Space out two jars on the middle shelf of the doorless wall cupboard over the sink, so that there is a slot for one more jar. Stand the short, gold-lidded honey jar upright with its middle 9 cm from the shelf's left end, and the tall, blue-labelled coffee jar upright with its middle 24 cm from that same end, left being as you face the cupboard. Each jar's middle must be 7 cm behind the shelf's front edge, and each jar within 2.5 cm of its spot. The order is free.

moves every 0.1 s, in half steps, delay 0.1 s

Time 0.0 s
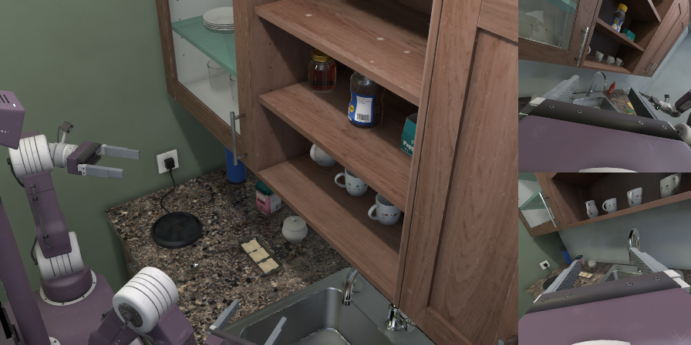C535 R493768486544507589590501455110e444704436 L408729581598507483485484402110e361695541

hold
R500496500 L500496500
R500486500e500488500 L500486500e500488500
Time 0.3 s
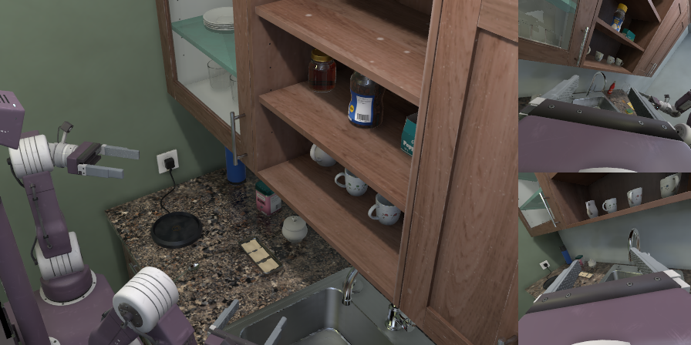C535 R493768486544507589590501455110e444704436 L408729581598507483485484402110e362695541

R500474500e503474499 L499474502e499472502
R500462500e503462499 L499462502e499460502
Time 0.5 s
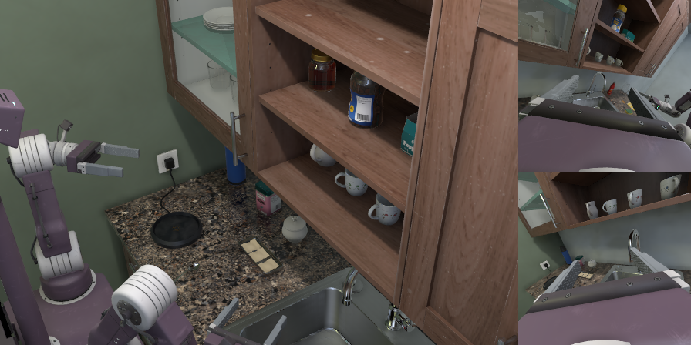C535 R493765486544507589590501455110e444701436 L408726581598507483485484402110e362692541

R500452500e496454502 L500452500e501458498
R500446500e491450506 L500446500e503456495
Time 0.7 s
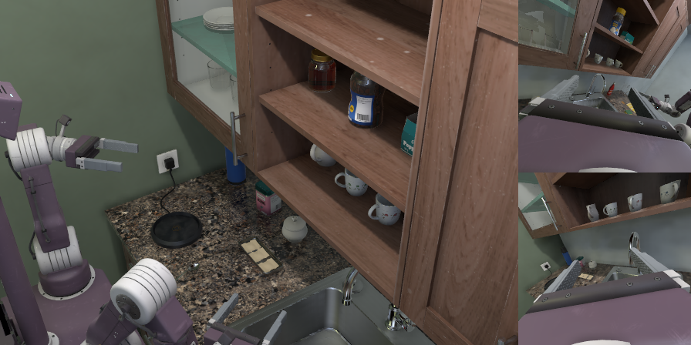C535 R493760486544507589589501455110e443696436 L408721581598507483485484402110e362688541

R500448500e492452505 L500448500e502456497
R500454500e499456502 L500454500e501458498
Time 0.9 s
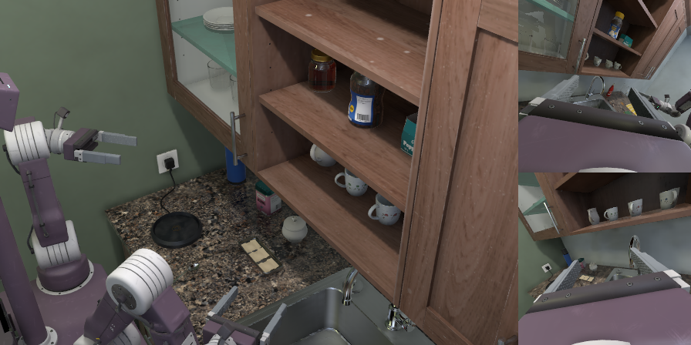C535 R493755486544507589589501455110e442691437 L407716581598508483485484402110e362683540

R502456501e500458500 L502458501e500458500
R502460501e503460499 L502460501e499458502
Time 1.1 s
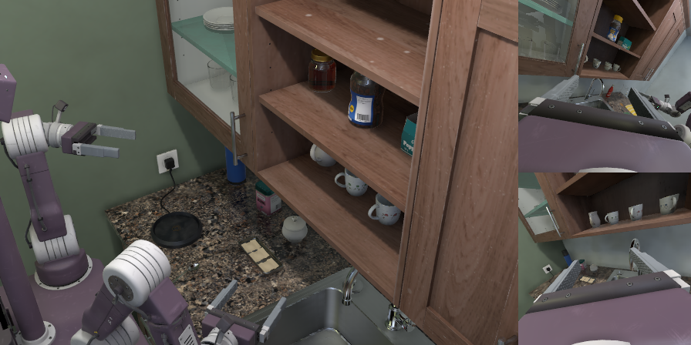C535 R493750486544507589589501455110e442687437 L408711581598507483485484402110e362679540

R499460502e503460499 L500460500e499458502
R499460502e501460498 L500460500e500458500
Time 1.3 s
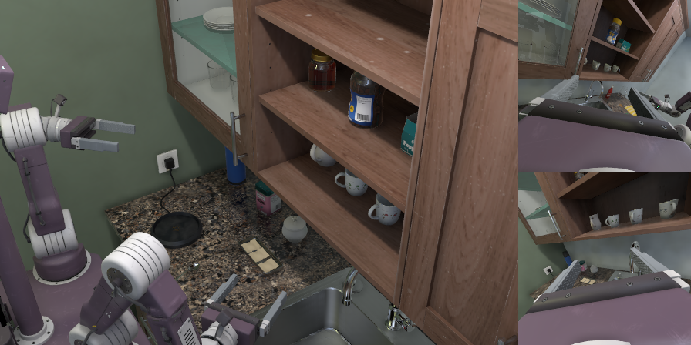C535 R493746486544507589589501455110e442682437 L408707581598507483485484402110e362674540

R500458500e500458500 L500458500e500458500
R500456500e500458500 L500456500e500458500
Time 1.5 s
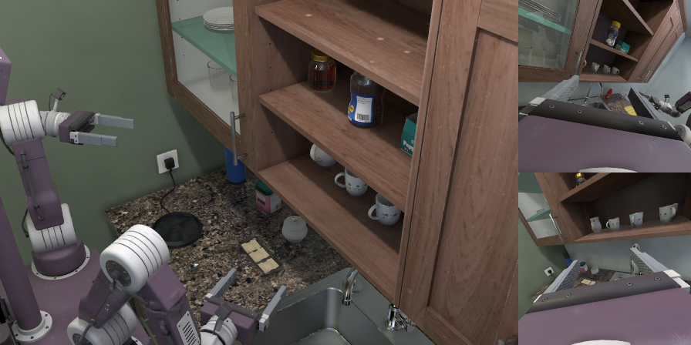C535 R493742486544507589589501455110e442678437 L408702581598507483485484402110e362670540

R500456500e500458500 L500456500e500458500
R500458500e500458500 L500458500e500458500
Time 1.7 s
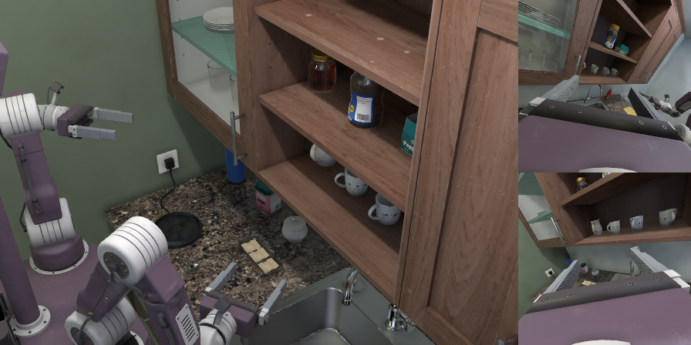C535 R493737486544507589589501455110e442673437 L408698581598507483485484402110e362665540

R500460500e501460498 L499460502e499458502
R500462500e505462496 L499462502e498458503
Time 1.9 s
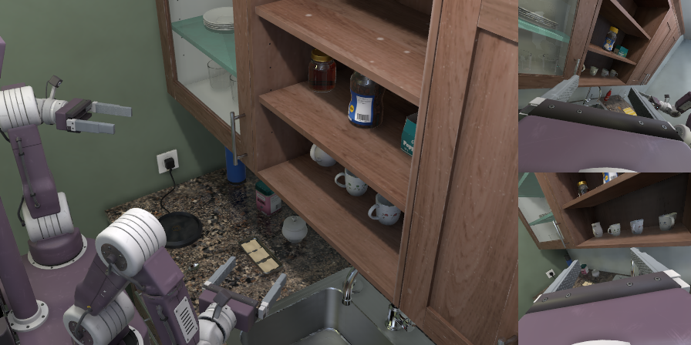C535 R493733486544507589589501455110e442669437 L407694581598507483485484402110e362661540

R502470501e514466493 L502470501e498458506
R502484501e510480495 L502484501e498472506
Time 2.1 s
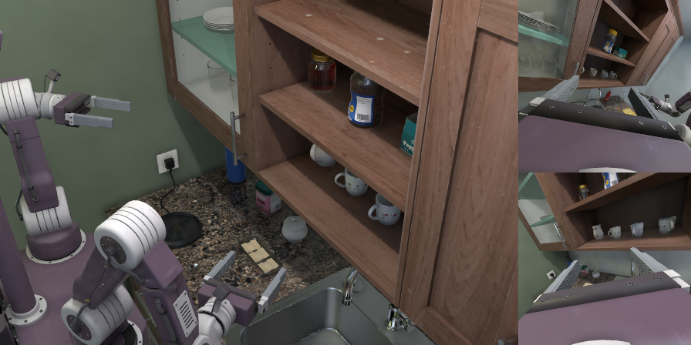C535 R493729486544507589589501455110e443665436 L407690581598507483485484402110e362656541

hold
hold
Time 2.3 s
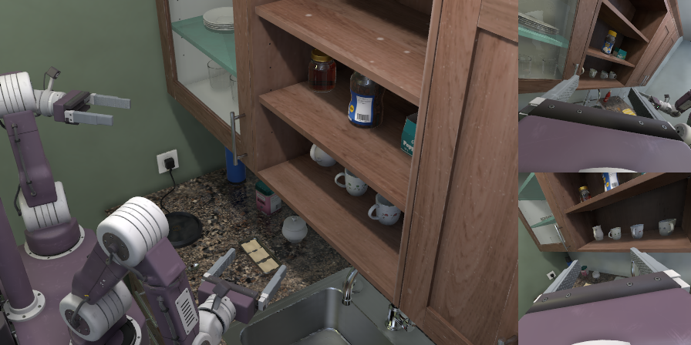C535 R493729486544507589589501455110e444664436 L408690581598507483485484402110e361655541

hold
hold
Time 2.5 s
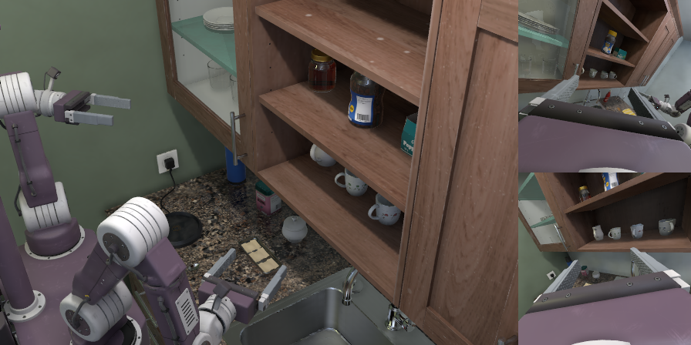C535 R493729486544507589589501455110e444664436 L408690582598507483485484402110e361655541

R505484510
R515466521500502500500 L500498500
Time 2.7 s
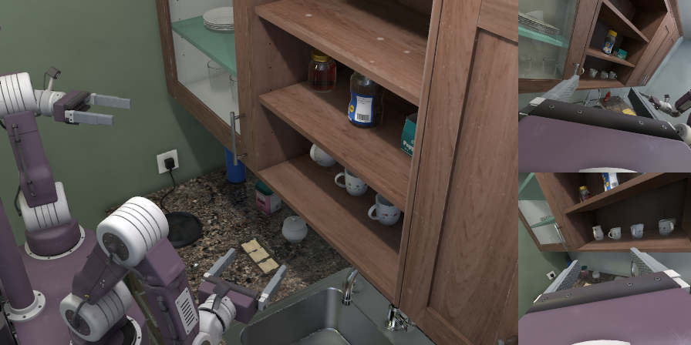C535 R493728486545507589589501455110e443664437 L408690581598507483485484402110e361655541

R526444538501506498500
R534426550501508498500
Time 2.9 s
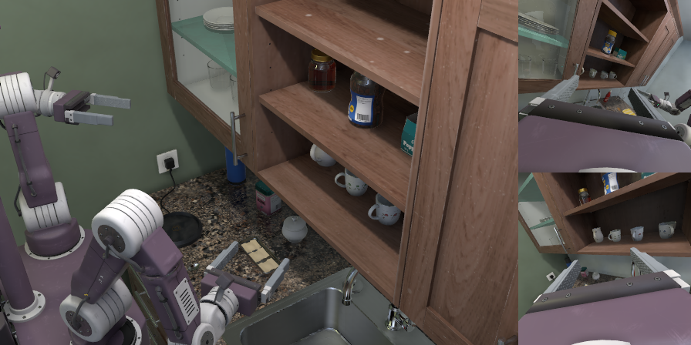C535 R496723490546507588589501454110e439661442 L408689581598507483485484402110e362655541

R542412560501510498500
R549404564504512498500
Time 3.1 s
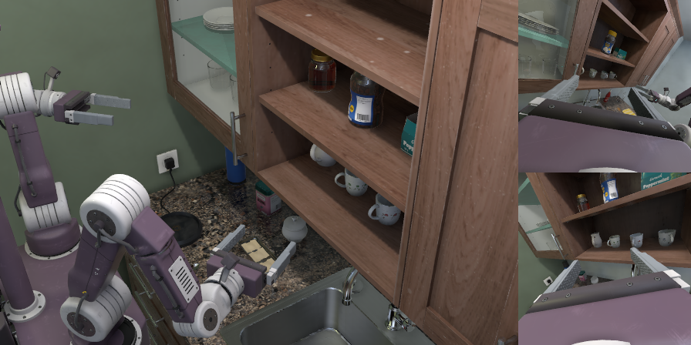C535 R501714496549507587587500451110e432658448 L408690581598507484485484402110e362655541

R551400566505514496500
R552400567505516496500
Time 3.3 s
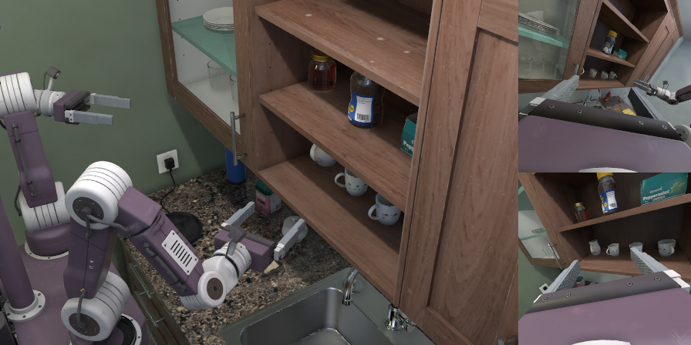C535 R506704504553505585585500447110e425656452 L407690582598507484485484402110e362655541

R555402566504518498500
R558406568504518498500
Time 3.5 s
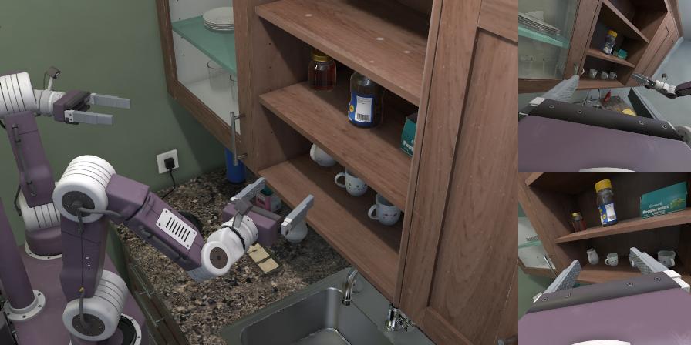C535 R512693511558504582582500442110e420655454 L407690582598507484485484402110e362655541

R564414571504516498500
R568422576502516497500
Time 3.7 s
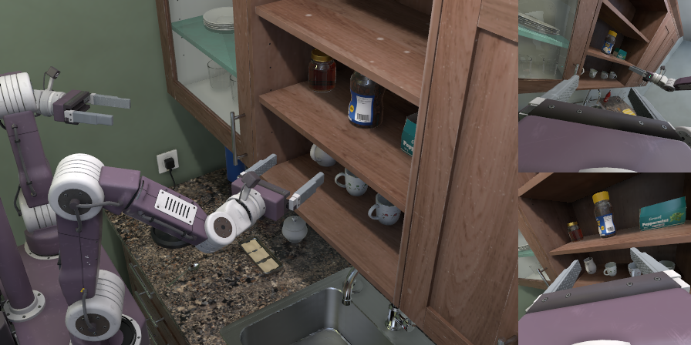C535 R518684518562503578578500438110e420655455 L407690582598507484485484402110e362655541

R574432581502516497500
R578446583504514498500
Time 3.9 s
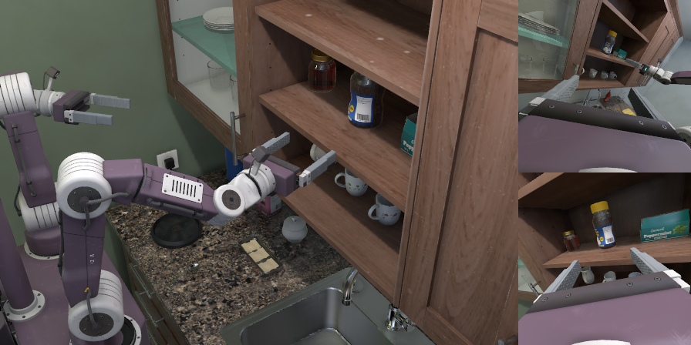C535 R526677527566502575575500434110e424656458 L407690582598507484485484402110e362655541

R575466579504510498500
R569484570501508498500
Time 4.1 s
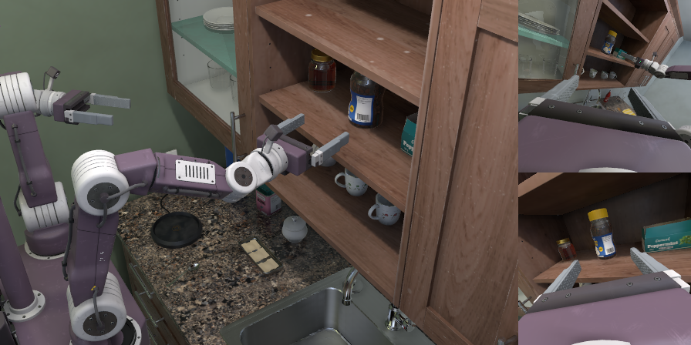C535 R534673536569501573573500431110e430657462 L408690582598507484485484402110e362655541

R553494551501504498500
R534500531
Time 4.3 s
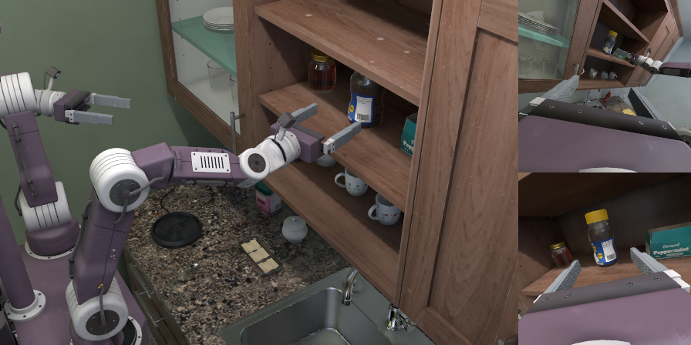C535 R540672542570501571571500430110e436659465 L408690582598507484485484402110e362655541

R516500512
hold
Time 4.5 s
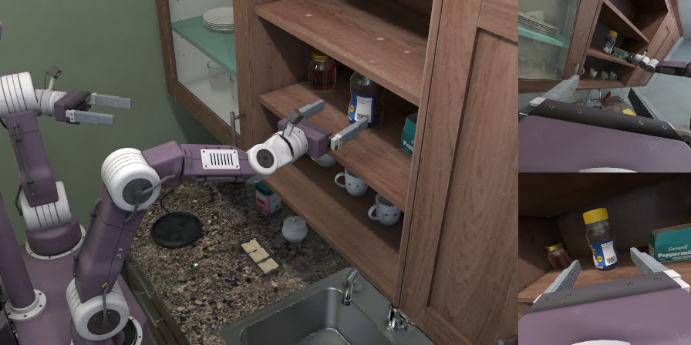C535 R542673544570500572572500430110e439661467 L408690582598507484485484402110e362655541

R498498496
hold
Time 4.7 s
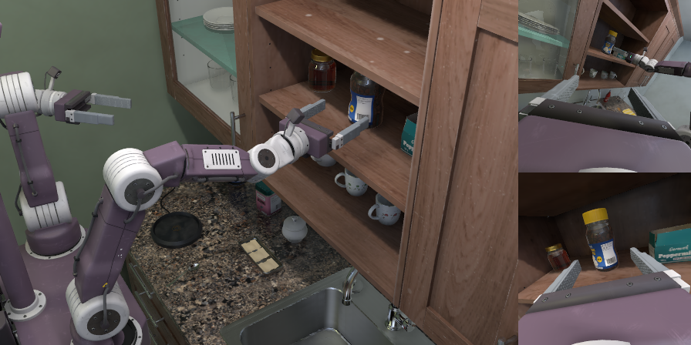C535 R542673544570500571571500430110e439661467 L408690582598507483485484402110e361655541

R502500501
R512502510
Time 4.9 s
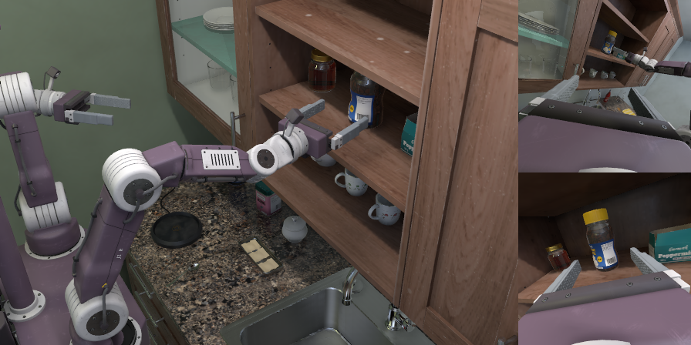C535 R542673544570500571571500430110e439661467 L407690582598507483485484402110e361655541

R523502524500498500500
R536504540500496500500
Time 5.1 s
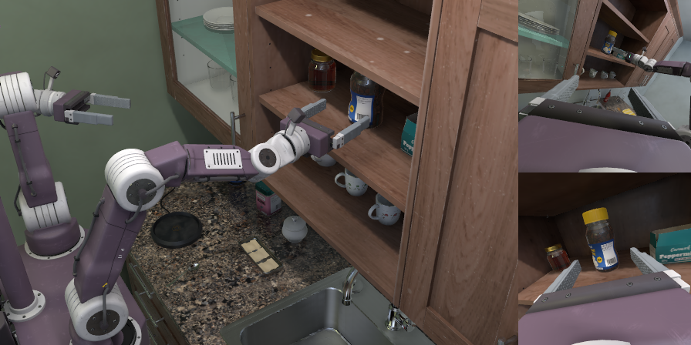C535 R544673547570500572572500430110e441662469 L407690582598507483485484402110e361655541

R546504551500496500500
R550504556
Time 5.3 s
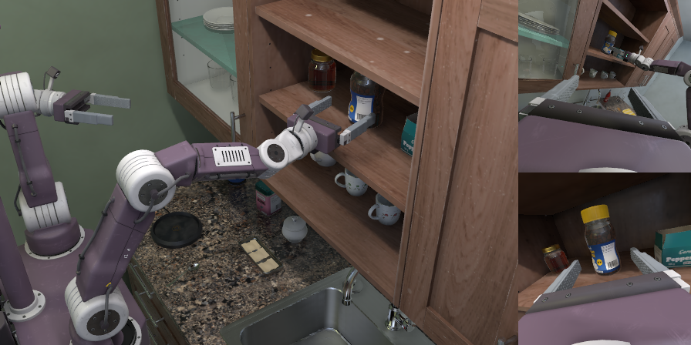C535 R549673552568500573573500432110e447666472 L408690582598507483485484402110e362655541

R549502553501498498500
R545498548501498498500
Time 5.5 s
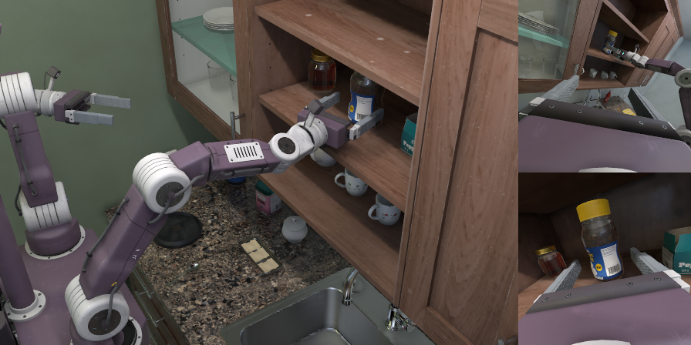C535 R555674558568500573573500432110e453671477 L408690582598507484485484402110e362655541

R536496540
R525496528
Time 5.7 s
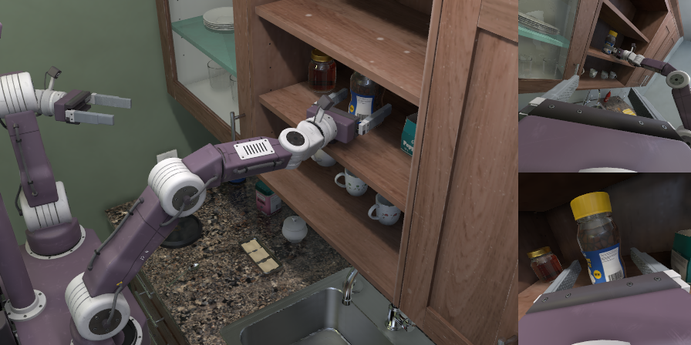C535 R559674563567500574574500433110e458676480 L408690582598508484485484402110e362655541

R518494516
R511494509
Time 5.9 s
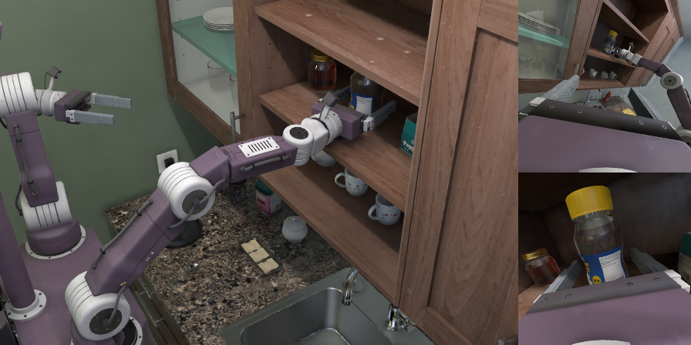C535 R561674565567500574574500433110e460680482 L408690582598508484485484402110e362655541

R507496504
hold
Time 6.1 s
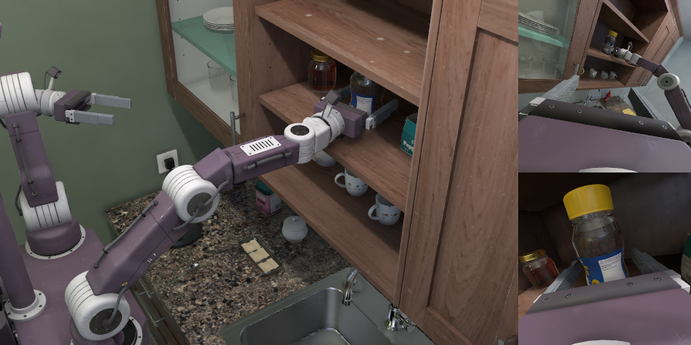C535 R562674566568500574574500432110e462682483 L408690582598507483485484402110e362655541

hold
hold
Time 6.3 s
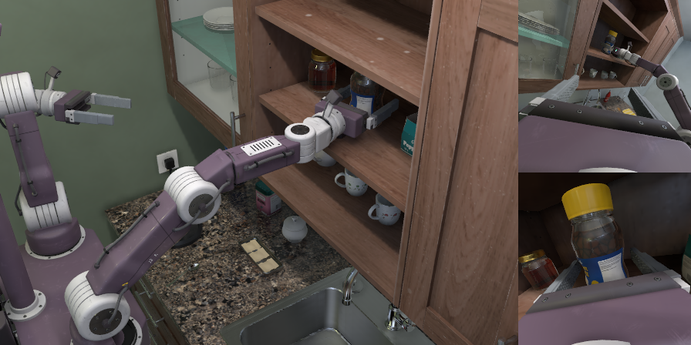C535 R562674566568500574574500432110e462682483 L408690582598507483485484402110e362655541

R497498498500500500460
R497498498500500500460
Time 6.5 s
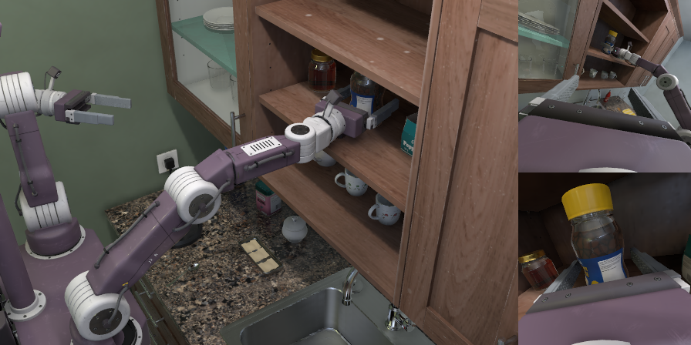C535 R562674566568500574574500432110e462682483 L408690582598507483485484402110e361655541

R498496496500500500460
R498496496500500500460
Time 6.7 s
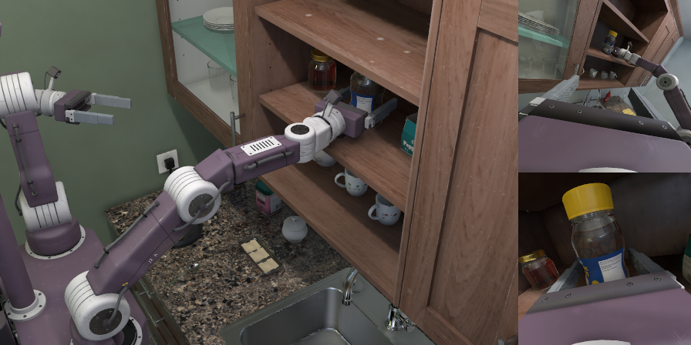C535 R562674566568500574574500432076e462682483 L408690582598507483485484402110e361655541

R498498496500500500460
R498498496500500500490
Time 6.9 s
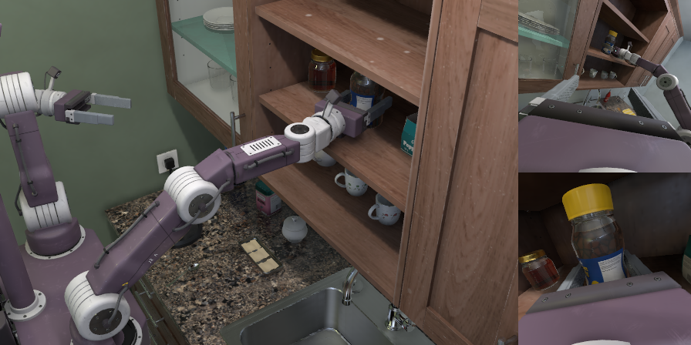C535 R562674566568500574574500432076e462682483 L408690582598507483485484402110e361655541

R498496496500500500490
R498490496500500500490
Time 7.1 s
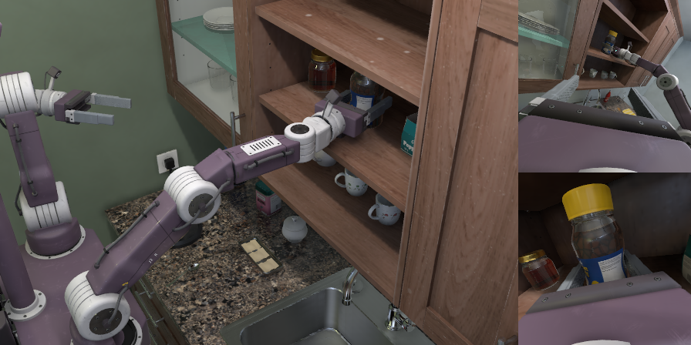C535 R562674566568500574574500432076e462682483 L408690582598507483485484402110e361655541

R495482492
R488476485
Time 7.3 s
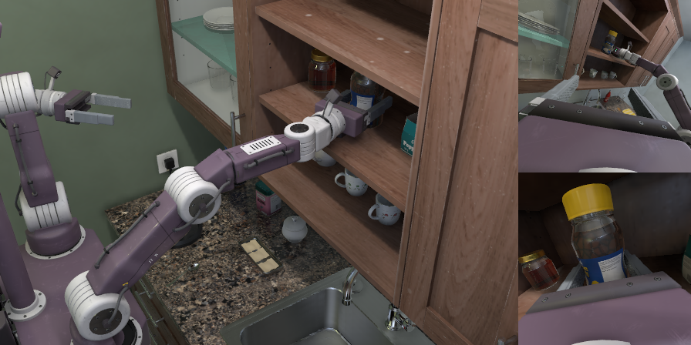C535 R562673566568501574574500432076e462682483 L408690582598507483485484402110e362655541

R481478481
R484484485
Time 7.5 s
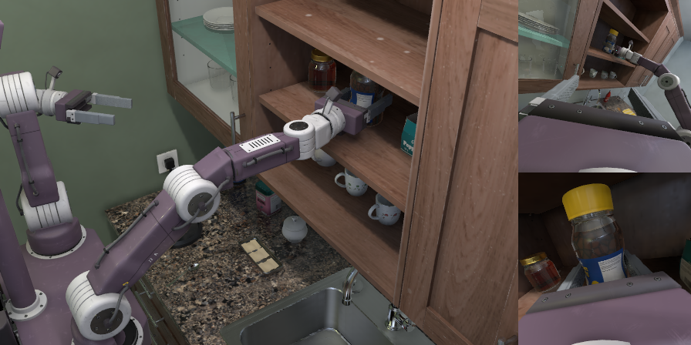C535 R561671565568500574574500432077e460679482 L408690582598508483485484402110e362655541

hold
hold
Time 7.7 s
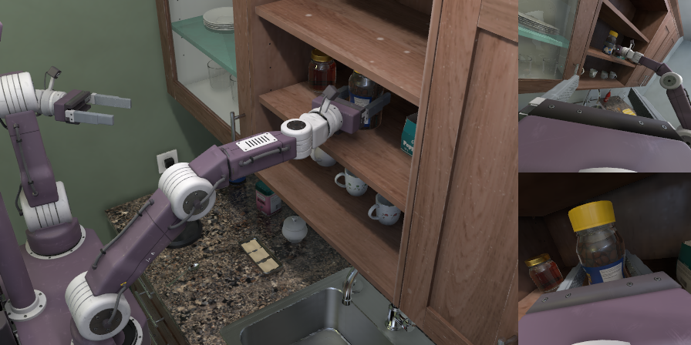C535 R560670564568500574574500432078e459679481 L408690582598507483485484402110e362655541

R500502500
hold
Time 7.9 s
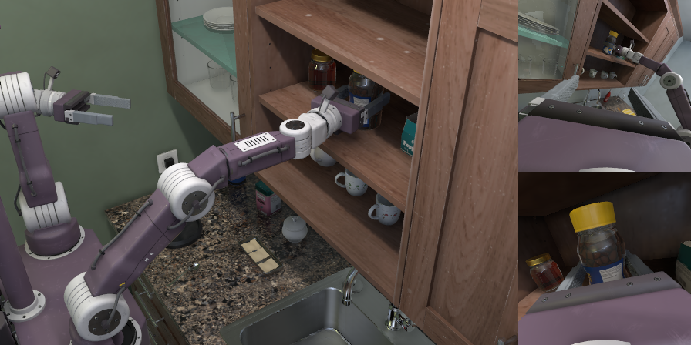C535 R560670564568500574574500432079e459679481 L408690582598507483485484402110e361655541

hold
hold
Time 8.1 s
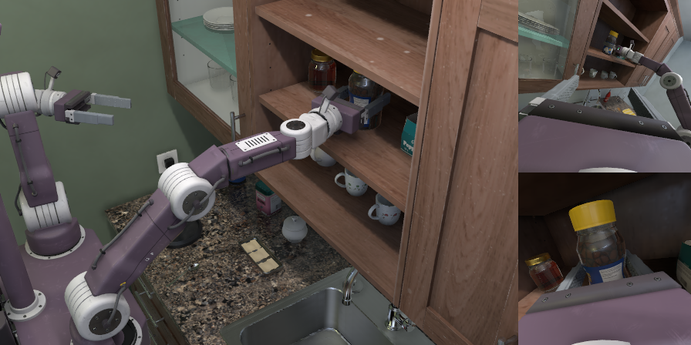C535 R560670564568500574574500432079e459679481 L408690582598507483485484402110e361655541

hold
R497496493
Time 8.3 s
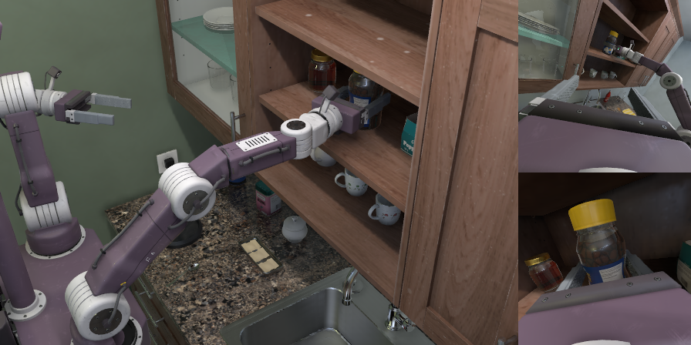C535 R560670564567500574574500433075e460679481 L408690582598507483485484402110e362655541

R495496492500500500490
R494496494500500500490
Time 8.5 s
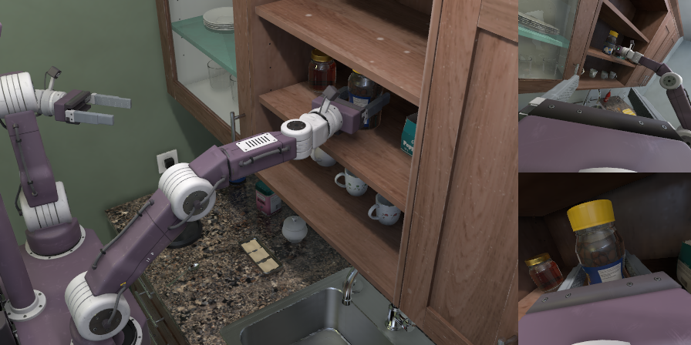C535 R560670564567500574574500433075e459679481 L408690582598507483485484402110e361655541

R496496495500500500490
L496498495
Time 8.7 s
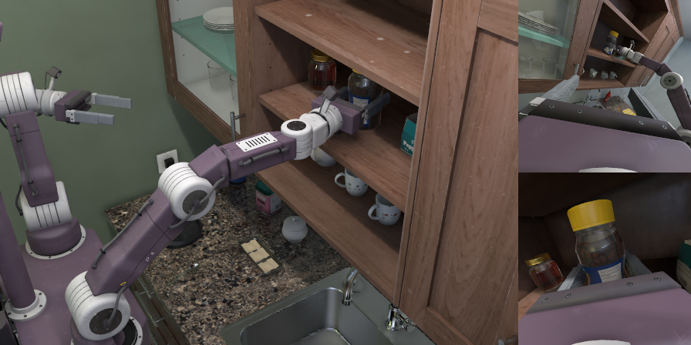C535 R560670564567500574574500433075e459678481 L408690582598507483485484402110e362655541

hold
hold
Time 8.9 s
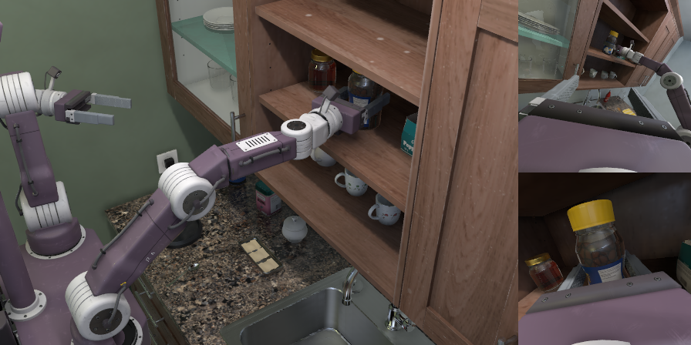C535 R560670564567500574574500433075e459678481 L408690582598507483485484402110e361655541

hold
R496496495501500498519
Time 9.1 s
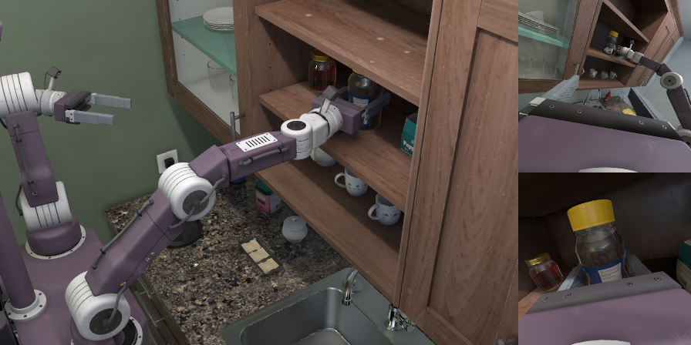C535 R560670564567500574574500433075e459678481 L408690582598507483485484402110e362655541

hold
hold
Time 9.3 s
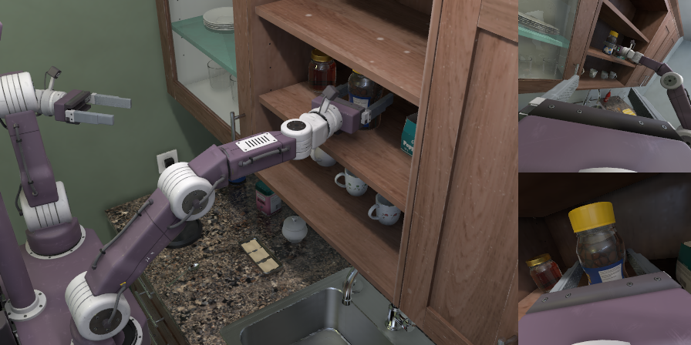C535 R560670564567499574574500433094e459678481 L408690582598507483485484402110e361655541

hold
R498502499
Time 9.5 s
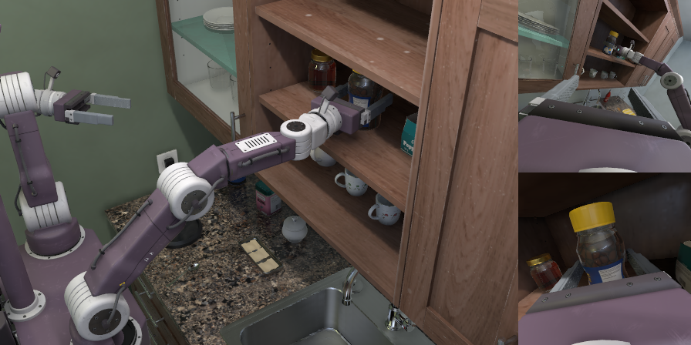C535 R560670564567500574574500433094e459678481 L408690582598507483485484402110e361655541

R498510499
R499514497
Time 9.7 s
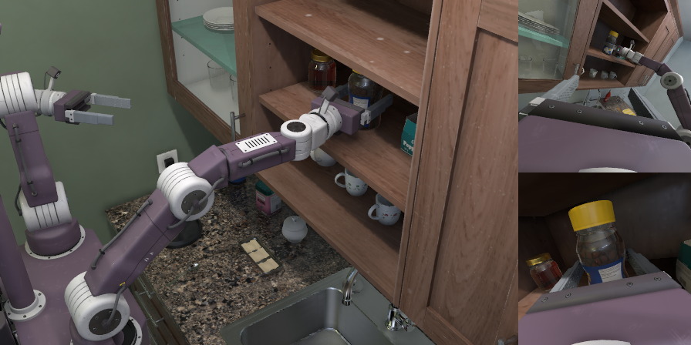C535 R560671564567500574574500433094e459678481 L408690582598507483485484402110e361655541

R498514496
R498510496
